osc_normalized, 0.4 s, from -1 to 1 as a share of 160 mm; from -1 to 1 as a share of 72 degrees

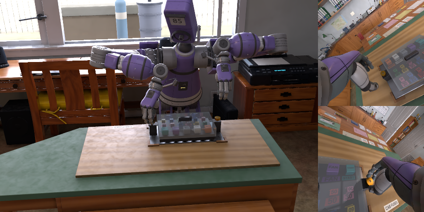R 455 -198 939, 0 0 -100, 81 -59 0, 17, tips 6 30 123, 26 62 126, 6 62 125, -11 43 55. L 421 123 1034, 0 0 -100, -100 0 0, 45, tips 15 -17 124, 24 -76 125, 6 -77 125, -10 -40 66. Base. Camera 1840 -243 1633, -91 5 -41, 7 100 -2

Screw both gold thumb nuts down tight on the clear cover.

[-0.045, -0.028, 0.221, 0.000, 0.000, 0.000, 0.19, 0.035, -0.087, 0.004, -0.005, 0.086, -0.002, -0.001, 0.094, 0.001, 0.006, -0.016, 0.032, 0.000, 0.000, 0.000, 0.000, 0.000, 0.000, 0.07, 0.000, 0.000, 0.000, 0.000, 0.000, 0.000, 0.000, 0.000, 0.000, 0.000, 0.000, 0.000, 0.000, 0.000, 0.000]
